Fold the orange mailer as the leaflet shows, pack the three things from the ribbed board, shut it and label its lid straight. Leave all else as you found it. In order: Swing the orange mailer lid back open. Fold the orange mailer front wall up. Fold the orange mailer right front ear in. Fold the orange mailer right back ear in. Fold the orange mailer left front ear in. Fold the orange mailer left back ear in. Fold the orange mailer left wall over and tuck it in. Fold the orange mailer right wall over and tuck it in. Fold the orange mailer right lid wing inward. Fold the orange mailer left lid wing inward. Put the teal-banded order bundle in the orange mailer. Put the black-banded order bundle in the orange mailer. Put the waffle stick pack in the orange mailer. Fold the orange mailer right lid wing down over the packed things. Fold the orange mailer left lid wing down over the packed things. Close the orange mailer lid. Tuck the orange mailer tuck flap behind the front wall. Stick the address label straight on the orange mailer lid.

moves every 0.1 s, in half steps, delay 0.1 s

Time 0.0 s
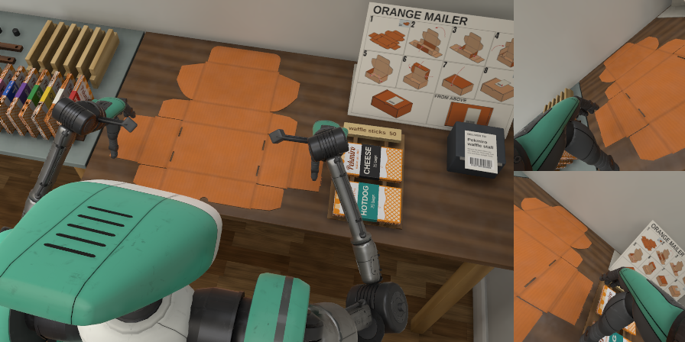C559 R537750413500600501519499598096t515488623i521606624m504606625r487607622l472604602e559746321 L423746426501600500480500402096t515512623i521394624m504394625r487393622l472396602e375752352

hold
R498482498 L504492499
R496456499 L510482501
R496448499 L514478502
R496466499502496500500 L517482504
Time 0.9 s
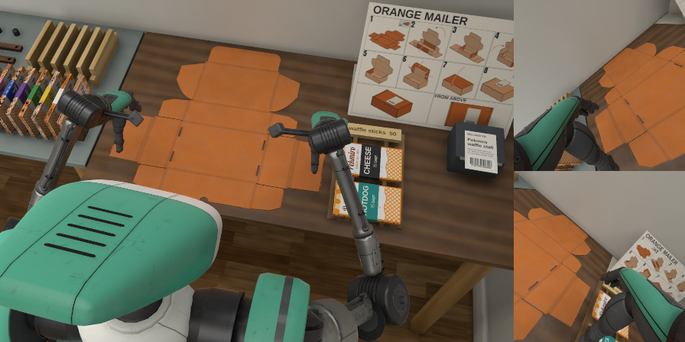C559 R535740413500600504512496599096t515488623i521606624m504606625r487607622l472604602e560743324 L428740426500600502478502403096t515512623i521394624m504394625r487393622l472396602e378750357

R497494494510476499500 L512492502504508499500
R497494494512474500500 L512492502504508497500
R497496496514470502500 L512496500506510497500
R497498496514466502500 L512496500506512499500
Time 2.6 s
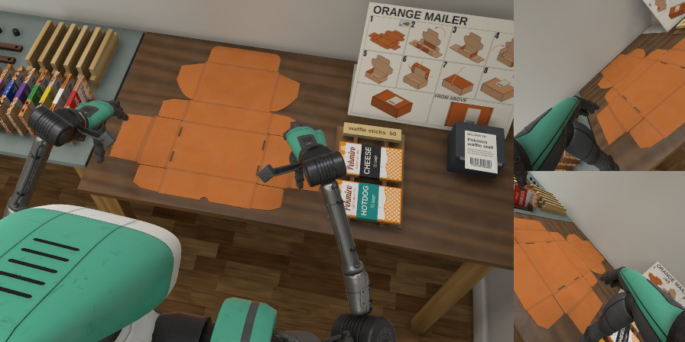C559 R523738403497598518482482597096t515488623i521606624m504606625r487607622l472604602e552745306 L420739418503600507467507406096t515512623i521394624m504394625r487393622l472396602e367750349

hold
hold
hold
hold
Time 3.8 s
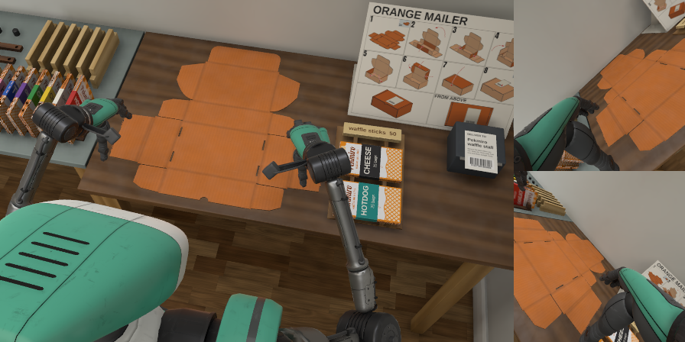C559 R524735404497598518482482597096t515488623i521606624m504606625r487607622l472604602e554740306 L421735419502600507467507406096t515512623i521394624m504394625r487393622l472396602e367746349

R500458498e508436487 L500458498e492446489
R500474500e507450489 L498474500e494458489
R500494502498500500500e505472493 L500494502498500500500e495478493
R500504502 L500504502
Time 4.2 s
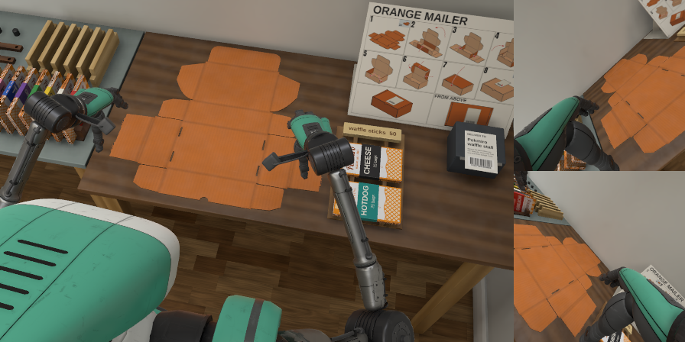C559 R524729403497598518482482597096t515488623i521606624m504606625r487607622l472604602e555730304 L421729419502600507467507406096t515512623i521394624m504394625r487393622l472396602e366737347

hold
hold
hold
hold
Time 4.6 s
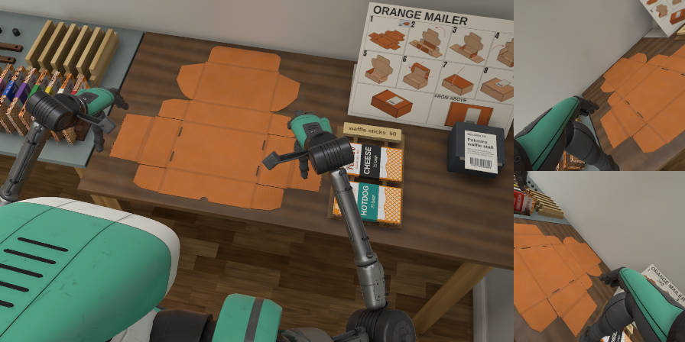C559 R524729404497598518482482597096t515488623i521606624m504606625r487607622l472604602e555730304 L421729419502600507467507406096t515512623i521394624m504394625r487393622l472396602e366738347

Lt517491502i501493497m500497500
Lt548461497i502480490m500484497r499493498l499498499
Lt559431479i504471482m500471491r498479491l496494496
Lt536413459i505470476m500463482r497474486l492488490
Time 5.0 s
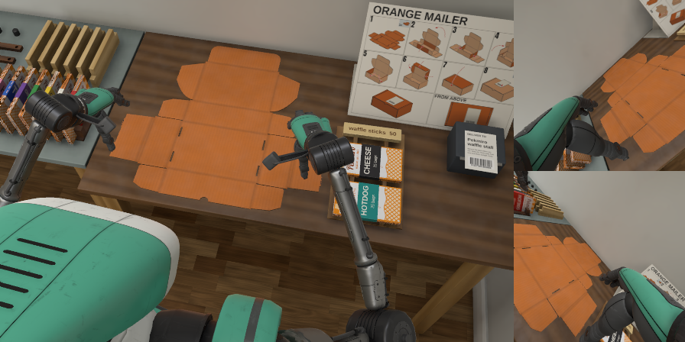C559 R524729404497598518482482597096t515488623i521606624m504606625r487607622l472604602e555730304 L421729419502600507467507406085t564476619i523376615m504377622r486384619l470393601e366738347

Lt497423456m500471481r496474481l491486488
Lt480453472l492487487
Lt482479488m501494493r498491491
Lt490492496r499495495
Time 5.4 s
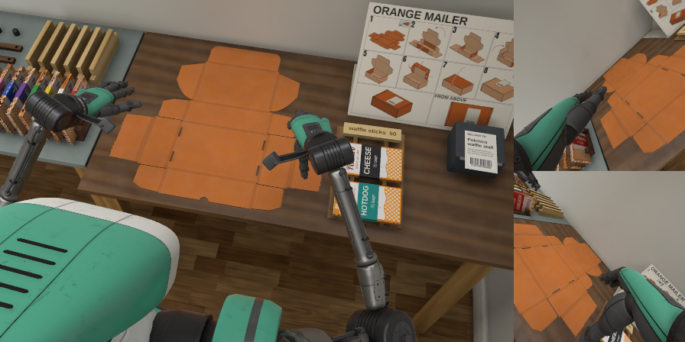C559 R524729404497598518482482597096t515488623i521606624m504606625r487607622l472604602e555730304 L421729419502600507467507406031t562400576i526360601m504348603r483358600l461379587e366738347

Lt494496498l499498498
Rt517509502i501507497m500503500r500501500 Lr500499499
Rt548539497i502520490m500516497r499508497l499502499
Rt559569479i504529482m500529491r498521491l496506496
